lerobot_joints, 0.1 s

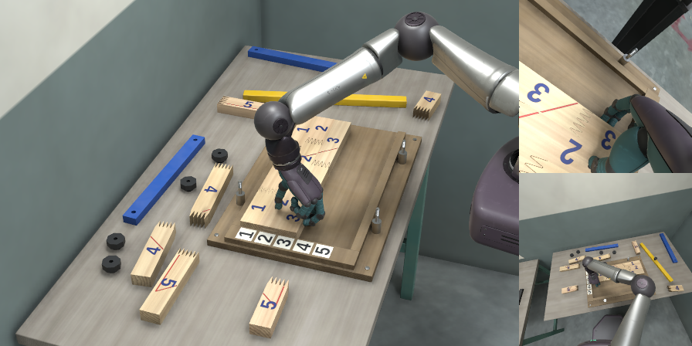R joints 26 85 73 84 109 -86 44, 525 108 45, 33 5 -94, -93 -17 -33, 52, tips 15 13 125, 23 81 125, 7 81 125, -10 40 66, -21 39 60. Torso joints 784. Base. Camera -111 1334 1148, 41 -70 -59, -87 -49 -2
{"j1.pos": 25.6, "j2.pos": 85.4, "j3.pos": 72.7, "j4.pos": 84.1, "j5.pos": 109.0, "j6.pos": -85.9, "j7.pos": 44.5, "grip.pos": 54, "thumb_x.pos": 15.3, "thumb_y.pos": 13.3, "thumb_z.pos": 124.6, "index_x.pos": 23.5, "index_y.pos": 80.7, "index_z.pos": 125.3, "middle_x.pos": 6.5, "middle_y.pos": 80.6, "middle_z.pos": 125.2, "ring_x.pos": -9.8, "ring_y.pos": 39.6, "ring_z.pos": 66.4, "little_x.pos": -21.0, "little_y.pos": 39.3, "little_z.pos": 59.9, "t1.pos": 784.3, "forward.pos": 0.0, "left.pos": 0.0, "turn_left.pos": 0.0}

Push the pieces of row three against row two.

{"j1.pos": 23.6, "j2.pos": 85.5, "j3.pos": 73.0, "j4.pos": 83.5, "j5.pos": 109.2, "j6.pos": -85.3, "j7.pos": 46.0, "grip.pos": 39, "thumb_x.pos": 15.3, "thumb_y.pos": 13.4, "thumb_z.pos": 124.6, "index_x.pos": 22.9, "index_y.pos": 75.6, "index_z.pos": 124.8, "middle_x.pos": 5.8, "middle_y.pos": 74.3, "middle_z.pos": 124.3, "ring_x.pos": -9.8, "ring_y.pos": 39.7, "ring_z.pos": 66.4, "little_x.pos": -21.4, "little_y.pos": 39.6, "little_z.pos": 59.1, "t1.pos": 784.3, "forward.pos": 0.0, "left.pos": 0.0, "turn_left.pos": 0.0}
